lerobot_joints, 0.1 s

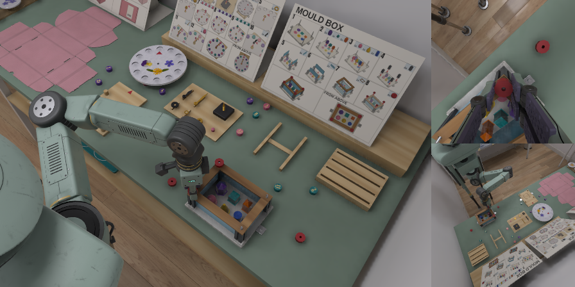R joints -55 97 72 138 72 97 148, 523 -79 99, 0 0 -100, 79 61 0, 25. Torso joints 618. Base. Camera 133 -368 987, 51 28 -81, 48 -88 0
{"j1.pos": -55.1, "j2.pos": 96.6, "j3.pos": 71.7, "j4.pos": 137.8, "j5.pos": 72.0, "j6.pos": 97.0, "j7.pos": 147.7, "grip.pos": 21, "t1.pos": 618.3, "forward.pos": 0.0, "left.pos": 0.0, "turn_left.pos": 0.0}

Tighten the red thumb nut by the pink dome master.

{"j1.pos": -54.4, "j2.pos": 95.1, "j3.pos": 71.0, "j4.pos": 137.7, "j5.pos": 72.4, "j6.pos": 99.0, "j7.pos": 159.3, "grip.pos": 29, "t1.pos": 618.5, "forward.pos": 0.0, "left.pos": -0.1, "turn_left.pos": 0.0}
